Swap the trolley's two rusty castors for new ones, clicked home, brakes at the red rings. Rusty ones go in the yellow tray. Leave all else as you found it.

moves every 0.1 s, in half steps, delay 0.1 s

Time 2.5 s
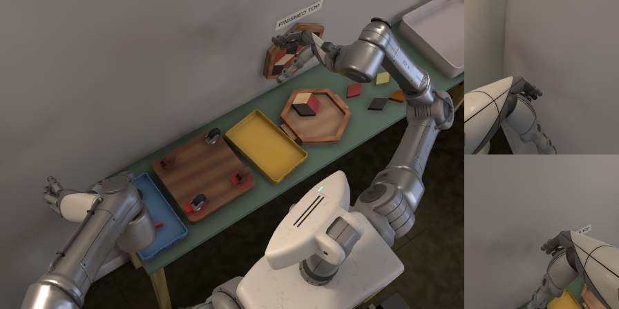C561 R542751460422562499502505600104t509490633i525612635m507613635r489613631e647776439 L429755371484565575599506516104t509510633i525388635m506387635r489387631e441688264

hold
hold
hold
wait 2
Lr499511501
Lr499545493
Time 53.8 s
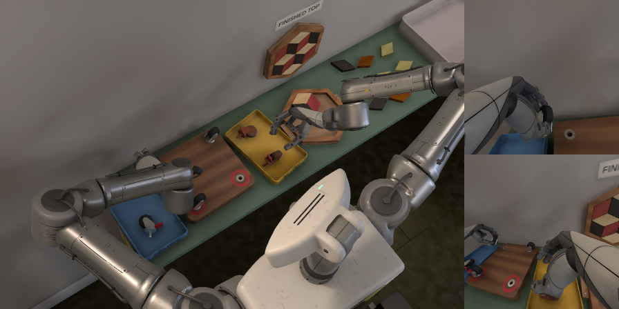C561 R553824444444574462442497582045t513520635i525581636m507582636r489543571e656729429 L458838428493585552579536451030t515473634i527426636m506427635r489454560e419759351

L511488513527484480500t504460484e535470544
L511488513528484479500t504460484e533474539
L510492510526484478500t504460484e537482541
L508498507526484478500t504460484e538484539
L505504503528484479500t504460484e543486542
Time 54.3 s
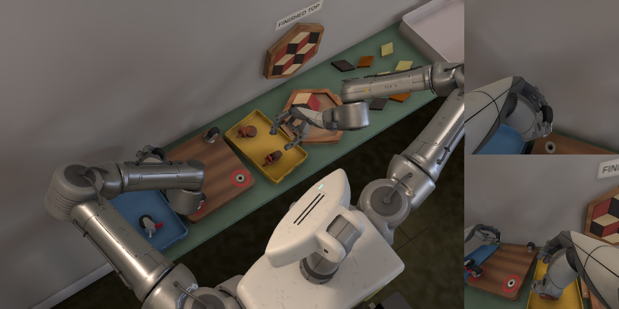C561 R553824444444574462442497582045t513520635i525581636m507582636r489543571e656729429 L461835433499571571592528473030t515473634i527426636m506428635r489454560e428751362

L504510500528484479500t504460484e550490546
L501514498526486478500t504460484i495524491e551496544
L500516496525488479500t504460484e544502536
L500514496523488483500t504460483e542510532
L500510496517490486500t504460483e528508520
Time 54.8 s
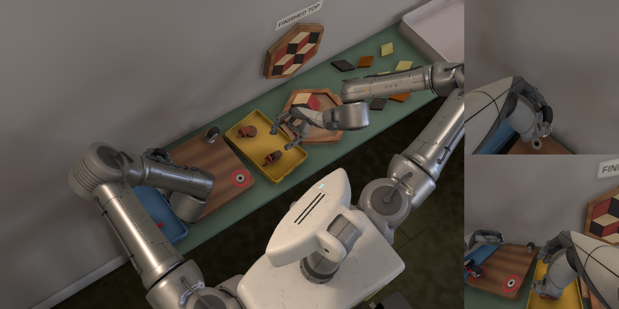C561 R553824444444574462442497582045t513520635i525581636m507582636r489543571e656729429 L462838434502551586599514490030t515473634i525425636m506428635r489454560e440749373

L500506496510494490500t504460483e519508515
L500504496506496494500t504460484
Lt504461484
Lt504460484
Lt504460484
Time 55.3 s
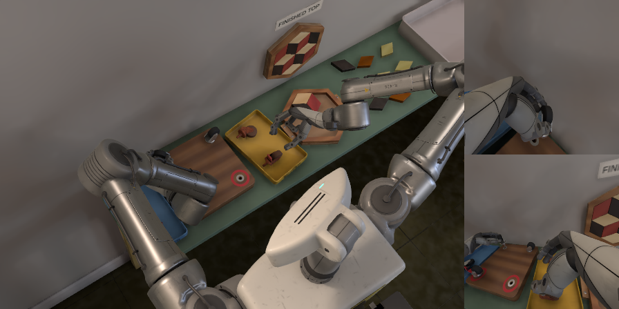C561 R553824444444574462442497582045t513520635i525581636m507582636r489543571e657729429 L462839434501544590600508495030t515473634i525425636m506428635r489454560e444751376

Lt503460484
L499502497496500500500t503460484
L499510497489500499500t503460484i497525491m501517493
L501514498489500499500t503460483
L501514498494500499500t503460483
L500514496t503460483
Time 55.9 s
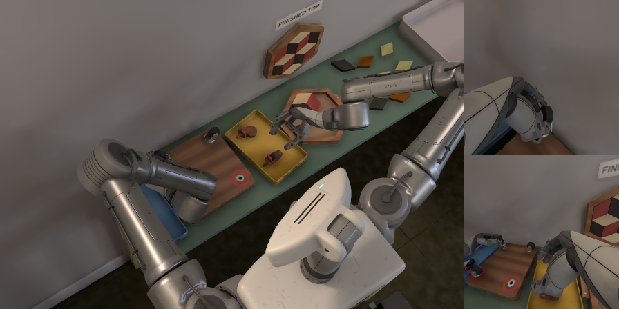C561 R553824444444574462442497582045t513520635i525581636m507582636r489543571e657729429 L462841434501549587600507495030t515473634i526425636m506427635r489454560e444750376

L500514496t503460484
L499516497t503461484
L498516499t503461484
L501514498t503460484
L501514498t503460484
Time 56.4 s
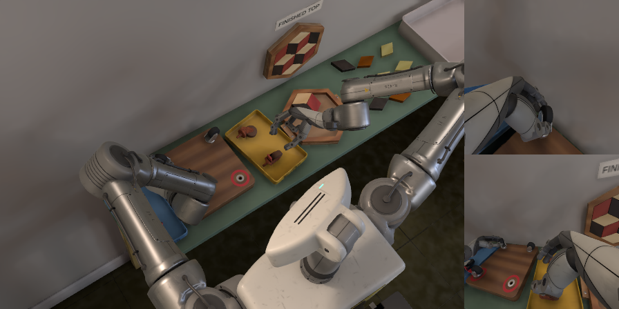C561 R553824444444574462442497582045t513520635i525581636m507582636r489543571e657729429 L462846433501550587600507495030t515473634i526425636m507427635r489454560e444754376

L499516497t503461484
L499522497t503461484
L499526497t503461484m499517494
L499530497t504461484i496523493m499519492
L499532497t504461484
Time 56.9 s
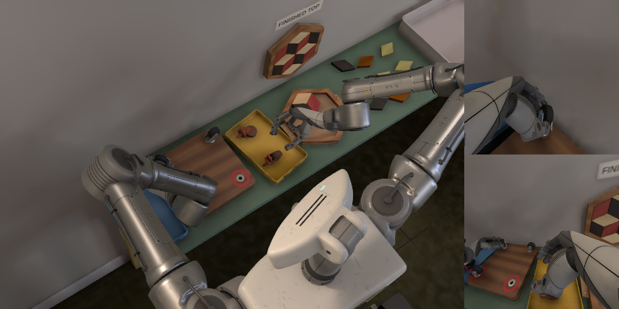C561 R553823444444574463442497582045t513520635i525581636m507582636r489543571e656729429 L462848433501549587600507495030t515472634i527425636m507428635r489454560e445757376

Lt504462484i496525492
L498510495t504463484
L497498496t504463484m499514494
L497492496t504463485
Lt504463484
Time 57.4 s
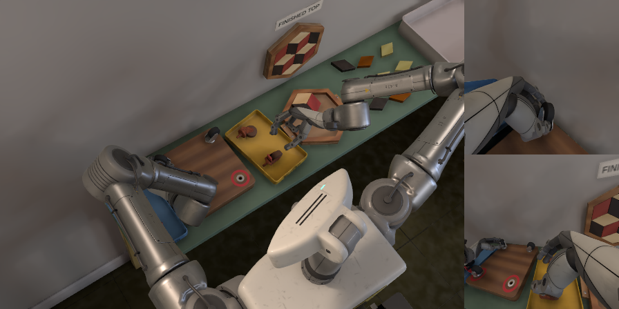C561 R553824444444574462442497582045t513520635i525581636m507582636r489543571e656729429 L462849434500550587600506496027t515471633i527423636m506432633r489454560e445757376

Lt504462484
Lt504462484
Lt504464486i496523493m500512495
L498496495t501482495i498511498m500506498
L498498495t500500499i501500500m501500500
L498500495t500501500i501500500m500499500
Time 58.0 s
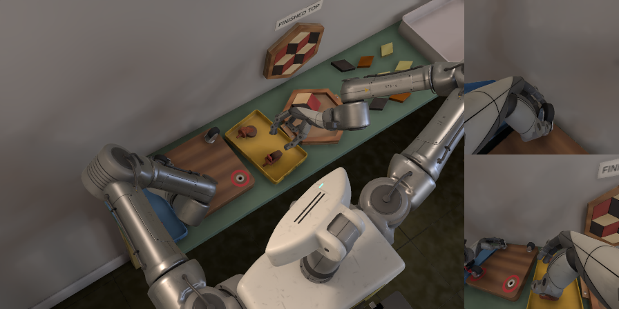C561 R553824444444574462442497582045t513520635i525581636m507582636r489543571e657729429 L462849434501550587600507495028t515472633i526423636m505432633r489454560e445757376

Li500499500m500499500
Lt500499500m500499500
Lt500500499i500499500m500498500
L499498497t499504499i500495499m500493500r500500501
L499494497t499509500i499492499m501487501r500502505
L500482496t498511501i499492500m501484502r500503507
L500468496i499497500m501491502r500502507e504474502
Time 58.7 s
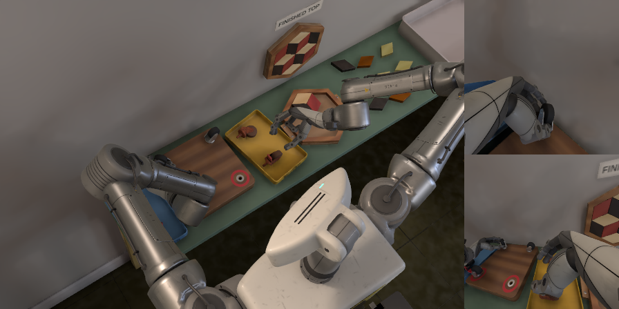C561 R553824444444574462442497582045t513520635i525581636m507582636r489543571e657729429 L462848434501550587600506495042t514478633i527417635m505424634r489454562e445756376

L503454490t500502501i499501500r500501505
L506442481t500498500r500500503
L508432465i500502500r500500502
L513428448
L516428438
